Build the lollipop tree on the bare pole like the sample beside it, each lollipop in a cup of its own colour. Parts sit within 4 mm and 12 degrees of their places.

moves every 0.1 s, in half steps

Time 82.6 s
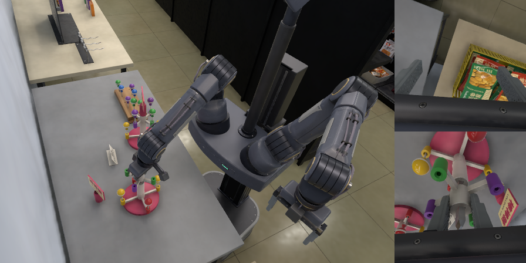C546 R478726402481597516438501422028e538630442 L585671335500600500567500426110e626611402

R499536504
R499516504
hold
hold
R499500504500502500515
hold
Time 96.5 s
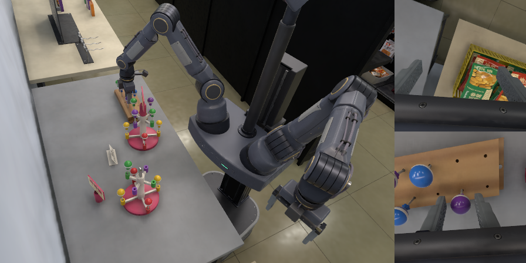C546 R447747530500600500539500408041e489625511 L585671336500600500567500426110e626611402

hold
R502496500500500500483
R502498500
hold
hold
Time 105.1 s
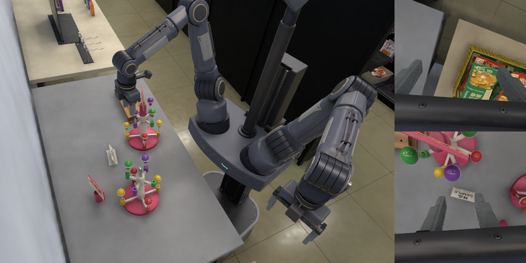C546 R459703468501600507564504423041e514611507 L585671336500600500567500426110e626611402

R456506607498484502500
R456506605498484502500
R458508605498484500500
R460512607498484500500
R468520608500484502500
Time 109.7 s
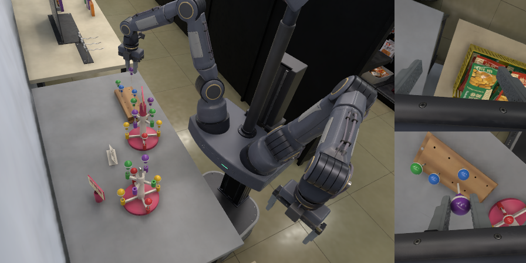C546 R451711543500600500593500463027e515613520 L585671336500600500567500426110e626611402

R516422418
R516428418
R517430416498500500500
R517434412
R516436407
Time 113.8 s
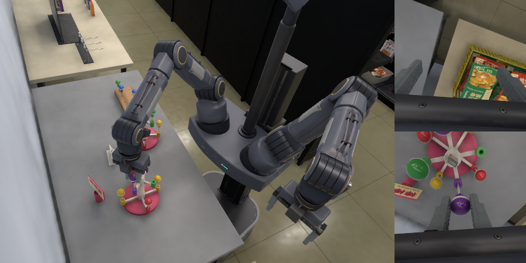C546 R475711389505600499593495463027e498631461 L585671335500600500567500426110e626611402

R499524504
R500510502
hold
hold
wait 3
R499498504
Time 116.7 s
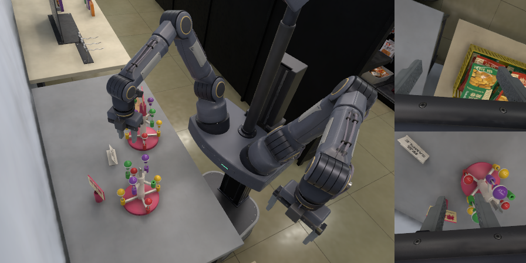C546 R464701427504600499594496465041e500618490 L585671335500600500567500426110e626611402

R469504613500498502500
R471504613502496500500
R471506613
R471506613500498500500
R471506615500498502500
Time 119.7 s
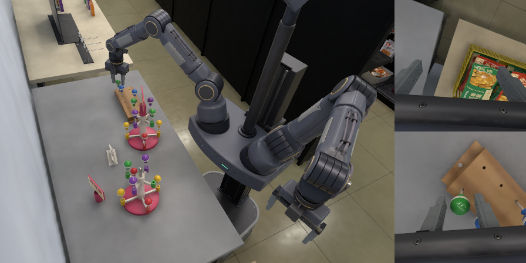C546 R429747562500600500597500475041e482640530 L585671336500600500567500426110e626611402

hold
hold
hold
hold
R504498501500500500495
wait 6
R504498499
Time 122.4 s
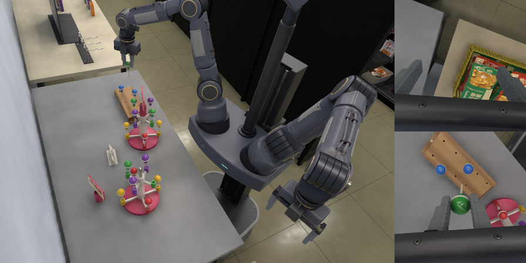C546 R448703542500600501597501475027e515613522 L585671336500600500567500426110e626611402

R576464424
R581468421498498500500
R581470421
R578472423500500500500
R581472421
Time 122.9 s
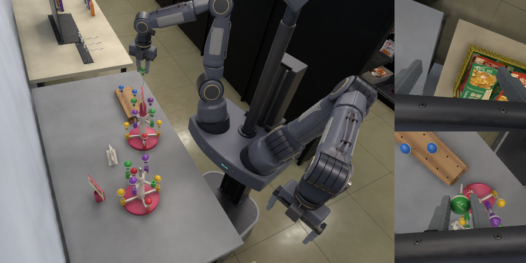C546 R467696523499600501597501475027e540609524 L585671336500600500567500426110e626611402

R581472421
R578472423498500500500
R575474416
R570478413498500500500
R561486404
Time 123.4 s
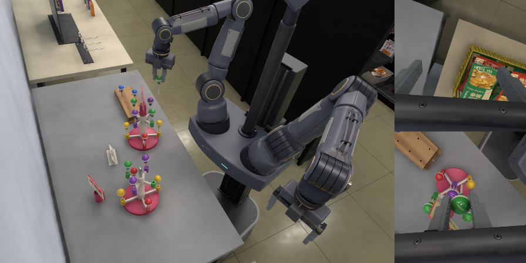C546 R486689502498600501597502475027e558612529 L585671336500600500567500426110e626611402

R550492396e495500503
R534502392
R523510386498500500500
R511516386
R503520383
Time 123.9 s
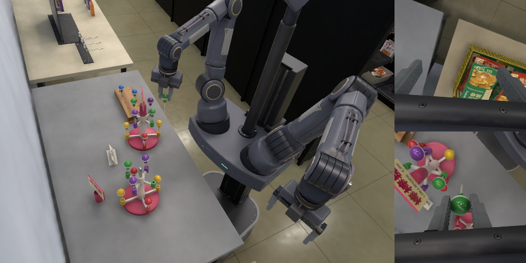C546 R495690471498600502597503475027e547611528 L585671336500600500567500426110e626611402

R497524384
R495526384
R495526384
R497524386
R499524385
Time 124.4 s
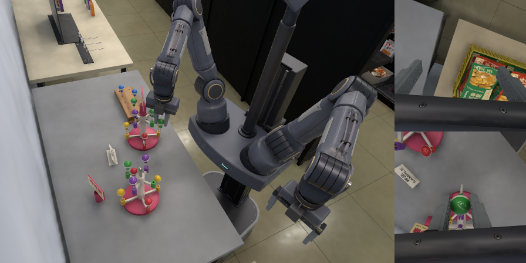C546 R493697441498600501597502475027e510614516 L585671336500600500567500426110e626611402

R499524387
R499524389
R499526387500500502500
R497526388
R496524392
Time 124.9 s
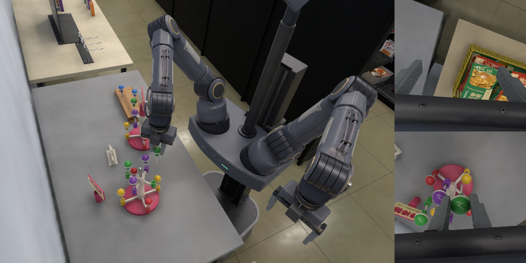C546 R493703414497600502597503475027e490625489 L585671335500600500567500426110e626611402

R498520409
R498516433e487534437
R499508464
hold
hold
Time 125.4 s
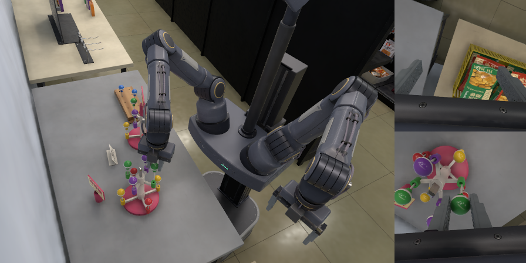C546 R492706399497600501597503475027e487632475 L585671335500600500567500426110e626611403

R500500502
hold
R500502500499500504500
R502506500501500508500
R502512500
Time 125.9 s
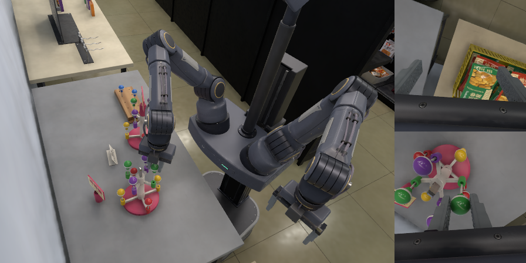C546 R492708398494600502597506475027e487632474 L585671335500600500567500426110e626611402

R500518500501500504500
R499524504
R501524504
R501524504
R499524504
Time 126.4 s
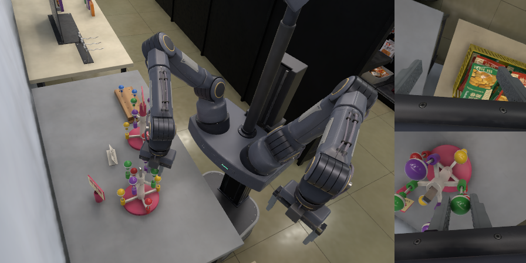C546 R492713398493600502597508475027e487633472 L585671335500600500567500426110e626611402

R499516504
hold
hold
hold
hold
R499498504
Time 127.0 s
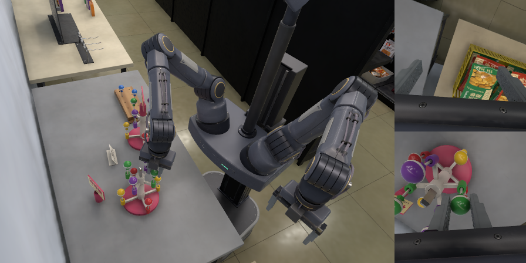C546 R492716399493600502597508475027e487634472 L585671335500600500567500426110e626611402

hold
hold
hold
R500500502500500502514
hold
hold
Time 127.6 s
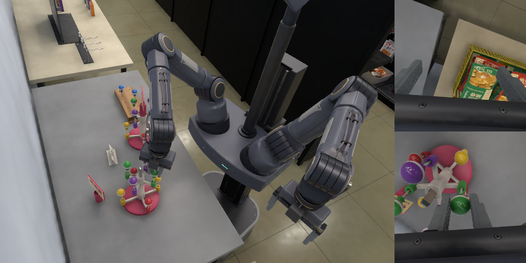C546 R492716399492600502597508475027e487634472 L585671335500600500567500426110e626611402

hold
hold
hold
hold
hold
R504468503
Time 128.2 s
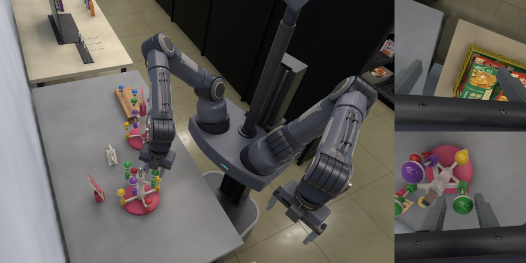C546 R492716399492600502597508475041e487634472 L585671335500600500567500426110e626611402

R500438502500498498491
R484428502500490498500
R460438500500478498500e492502515
R433458500500468498500
R415480501500464498500
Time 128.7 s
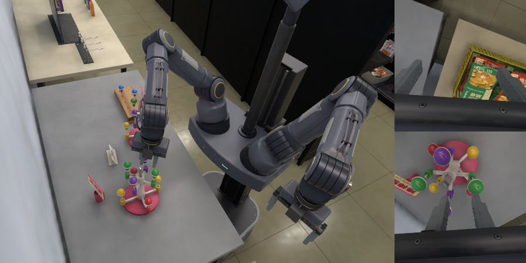C546 R484701398493600501599507489032e486633476 L585671335500600500567500426110e626611402

R409494500500462498500
R407500500500460498500
R409510500498460498500
R417522502498462498500
R425536501500460498500
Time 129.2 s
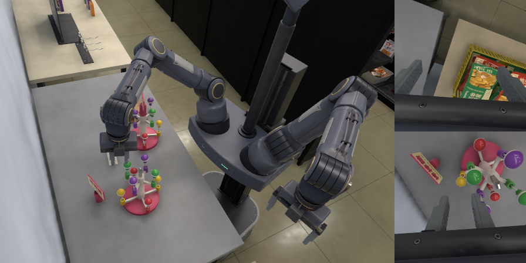C546 R460703398496600499597504524032e479641476 L585671335500600500567500426110e626611402

R433548502500460498500
R441562501500460498500e470554487
R445572502500460498500e470558487
R453578501502460498500e474558484
R455582501502462500500e478558485
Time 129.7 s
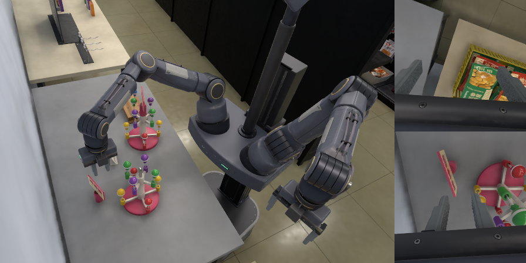C546 R444720398500600500582500558032e471655472 L585671335500600500567500426110e626611403

R465570501500468500500
R473552502500476500500
R486528502500486500500
hold
hold
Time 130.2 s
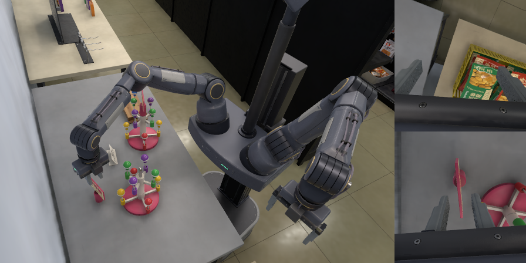C546 R438731398500600500570500572032e469663470 L585671335500600500567500426110e626611403

hold
R500518502
R500538502
R500554502
R500554500
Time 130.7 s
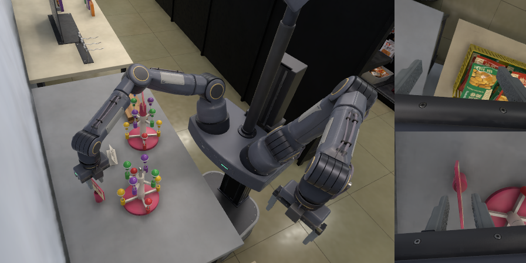C546 R438740398500600500570500572032e468666470 L585671335500600500567500426110e626611403

R500546502
R502532502
R502516502
hold
hold
R502498500500500500468
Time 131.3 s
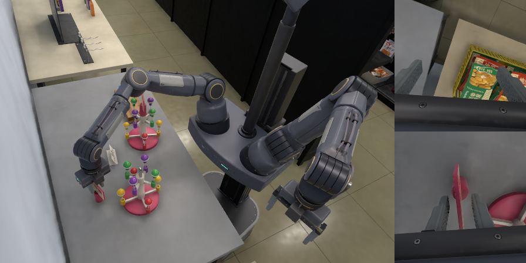C546 R438746398500600500570500572032e467669469 L585671335500600500567500426110e626611403

hold
hold
hold
hold
hold
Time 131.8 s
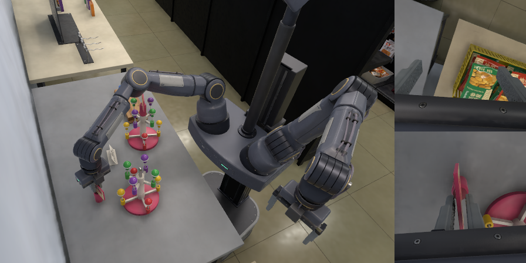C546 R438746398500600500570500572008e467669469 L585671335500600500567500426110e626611403

hold
hold
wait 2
R502472502
R502444502
R506418503e507468507
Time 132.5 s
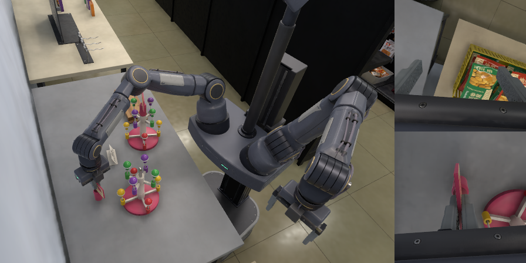C546 R438741398500600500570500572004e468666469 L585671335500600500567500426110e626611403

R508402503500502500500
R514396504500504500500
R520396503500504500500
R526400504500506500500
R534400505500508500500
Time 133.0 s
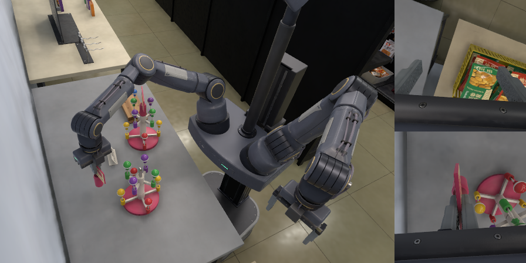C546 R441717399500600500572500570004e472654471 L585671335500600500567500426110e626611403

R544406507500508500500e521460509
R551412508500510500500
R561418509500512498500
R570422508500514498500
R577430510500516500500
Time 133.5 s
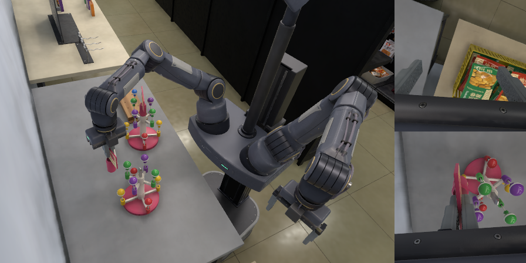C546 R456692400500600500579500562004e479642475 L585671335500600500567500426110e626611403

R585442511500516500500
R591468512500516500500
R589492511500514498500
R563520509500512498500
R536532505500510500500e495502507
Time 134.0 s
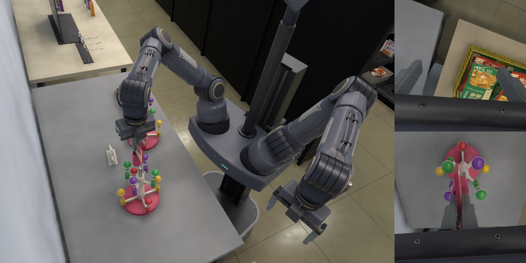C546 R477686402500600500586500550004e485633480 L585671335500600500567500426110e626611402

R514526504e491506503
R506510503
hold
hold
R498510502
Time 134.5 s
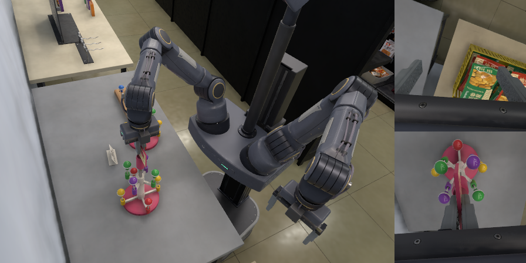C546 R479690402500600500588500548004e484633480 L585671335500600500567500426110e626611402

R496520501500500498500
R498526502
R500526502
R502538502
R502548502
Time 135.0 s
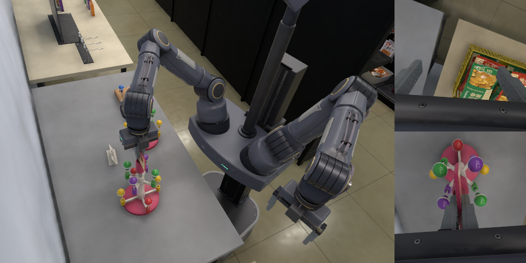C546 R479697402500600500588499548004e482635480 L585671335500600500567500426110e626611402

R500544502
R500530502
R502514502
hold
hold
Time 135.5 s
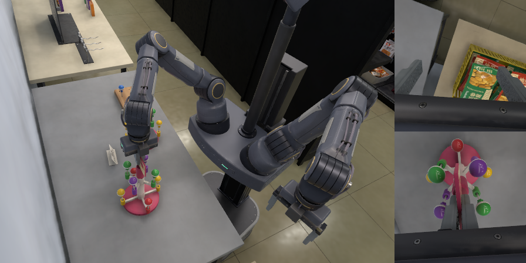C546 R479704402500600500588500548004e481637480 L585671335500600500567500426110e626611402

hold
R500500502500500500516
hold
hold
hold
hold
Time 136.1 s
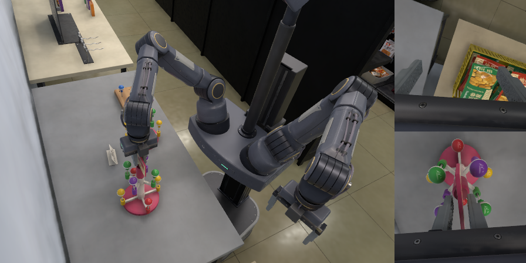C546 R479704402500600500588499548020e481637480 L585671335500600500567500426110e626611402

hold
R502484502
R502460502
R499442510
R492438523e507484521
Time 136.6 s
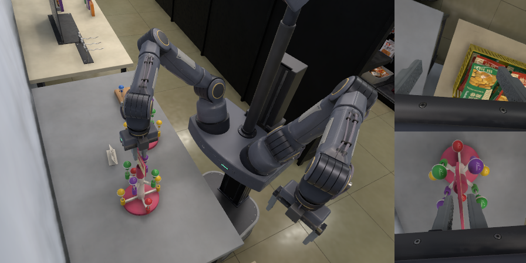C546 R479697402500600500588500548020e482635481 L585671335500600500567500426110e626611402

R481448546500500500530e504482541
R471464574e506478568
R464480592e510476582
R461486599e515476587
R461488599500500500500e522476584
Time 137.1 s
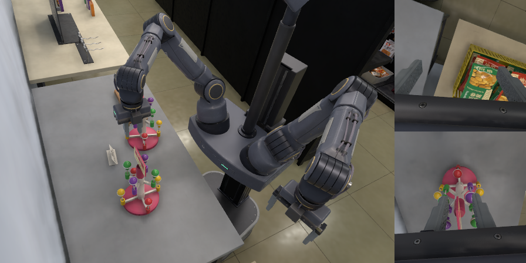C546 R470689424500600500588500548041e485629498 L585671336500600500567500426110e626611402

R461490595
R465490588
R473492571
R483494544
R495496519
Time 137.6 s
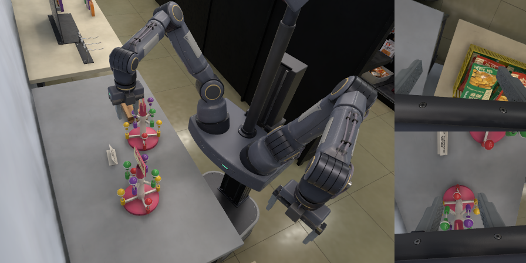C546 R463687441500600500587500548050e492624513 L585671336500600500567500426110e626611402

R499498506
hold
hold
hold
hold
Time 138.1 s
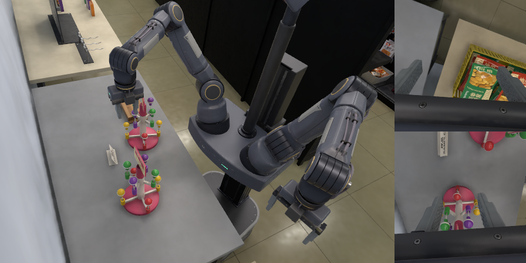C546 R463687441500600500588500548050e493623514 L585671336500600500567500426110e626611402

hold
hold
hold
hold
hold
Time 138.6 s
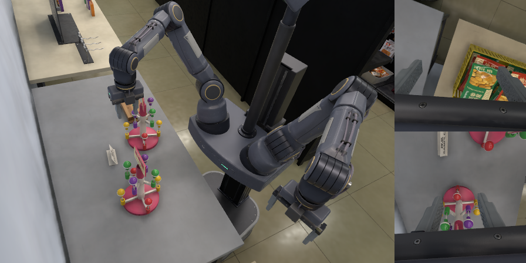C546 R463687441500600500588500548050e493623514 L585671336500600500567500426110e626611402

done
